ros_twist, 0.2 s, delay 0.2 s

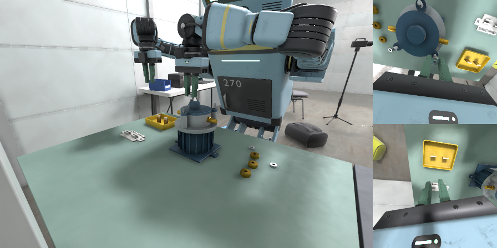R 429 -297 221, -1 0 -100, -30 95 0, 18. L 440 -50 193, 1 -1 -100, 1 -100 1, 19. Base. Camera 915 335 311, -71 -61 -36, -65 76 -1

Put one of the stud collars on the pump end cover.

right_twist: {linear: {x: 0.000, y: 0.000, z: 0.000}, angular: {x: 0.00, y: 0.00, z: 0.00}}
right_gripper: {position: 0.018}
left_twist: {linear: {x: 0.000, y: 0.000, z: -0.010}, angular: {x: 0.00, y: 0.00, z: 0.00}}
left_gripper: {position: 0.014}
cmd_vel: {linear: {x: 0.000, y: 0.000}, angular: {z: 0.00}}
